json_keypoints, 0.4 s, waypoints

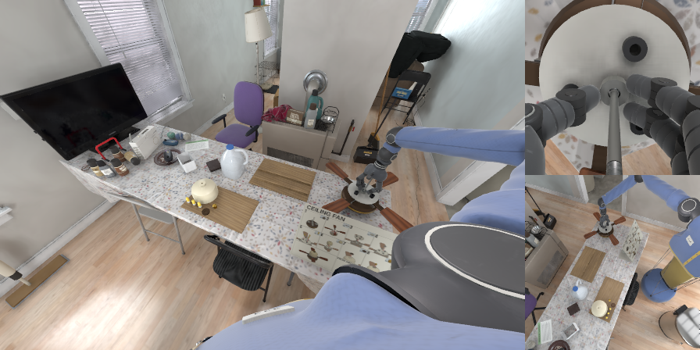R 512 -861 885, -1 0 -100, 98 18 -1, 23, tips 0 -24 177, 15 22 178, -15 22 178. Base. Head -23 46. Camera 128 -43 1700, 64 -27 -72, -39 -92 -1
{"arm": {"points": [513.6, -861.4, 1004.9, 491.0, -865.0, 885.2, 533.6, -857.1, 884.7], "thumb": [0.0, -23.6, 176.9], "index": [15.2, 22.2, 178.2], "middle": [-15.2, 22.3, 178.1]}, "base": [0.0, 0.0, 0.000], "head": [-0.399, 0.799]}

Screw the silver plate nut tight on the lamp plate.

{"arm": {"points": [513.1, -862.6, 1001.8, 496.5, -869.2, 881.8, 528.3, -854.3, 881.7], "thumb": [0.0, -19.1, 175.9], "index": [15.2, 18.2, 177.7], "middle": [-15.2, 18.8, 177.6]}, "head": [-0.397, 0.799]}
